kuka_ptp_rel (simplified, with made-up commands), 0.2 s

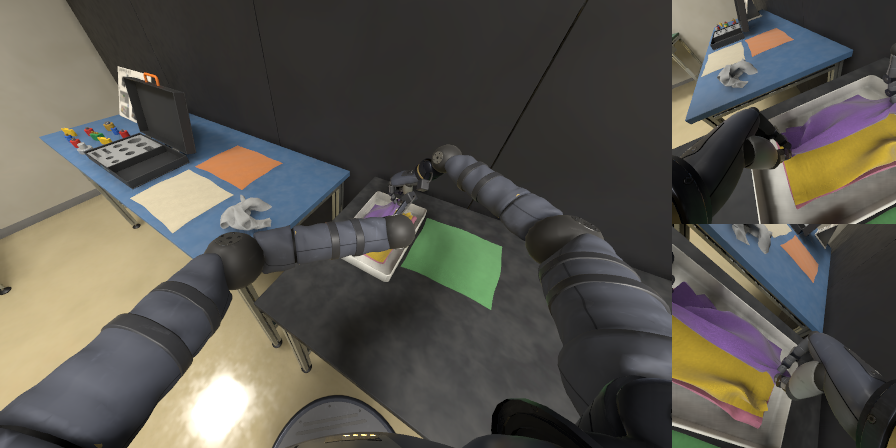R joints 69 41 -66 57 90 -58 -41, 693 -308 74, 4 -8 -100, 69 73 -3, 0, tips 16 39 123, 17 54 124, 7 45 63, -10 43 56, -22 41 51. L joints 72 -14 -93 69 32 -95 137, 552 -167 61, 26 -27 -93, -70 -72 2, 0, tips 11 -42 125, 17 -55 127, 6 -45 63, -10 -43 56, -22 -42 51. Torso joints 688. Base. Head -8 46. Camera 130 -11 581, 69 -10 -72, -14 -99 0

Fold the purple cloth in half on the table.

R: PTP_REL {A1 -0.52, A2 0.61, A3 -0.26, A4 0.67, A5 -0.46, A6 0.06, A7 0.73}
L: PTP_REL {A1 -0.49, A2 -0.21, A3 0.09, A4 -0.15, A5 0.07, A6 0.56, A7 -0.17}
